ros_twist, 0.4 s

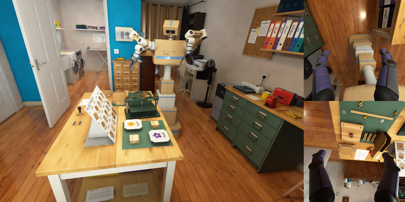R 419 -498 1107, 5 -37 -93, 99 15 0, 126, tips 0 -81 142, 0 81 143. L 387 128 1184, 0 0 -100, 0 -100 0, 126, tips 0 75 146, 0 -74 147. Base. Camera 2001 -452 1464, -90 11 -41, 10 99 5

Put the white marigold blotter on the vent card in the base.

right_twist: {linear: {x: 0.002, y: 0.000, z: -0.001}, angular: {x: 0.00, y: 0.00, z: 0.00}}
right_gripper: {position: 0.126}
right_thumb: {thumb_x: 0.000, thumb_y: 0.000, thumb_z: 0.000}
right_index: {index_x: 0.000, index_y: 0.000, index_z: 0.000}
left_twist: {linear: {x: 0.002, y: 0.000, z: -0.001}, angular: {x: 0.00, y: 0.00, z: 0.00}}
left_gripper: {position: 0.126}
left_thumb: {thumb_x: 0.000, thumb_y: 0.000, thumb_z: 0.000}
left_index: {index_x: 0.000, index_y: 0.000, index_z: 0.000}
cmd_vel: {linear: {x: 0.066, y: 0.022}, angular: {z: -0.012}}
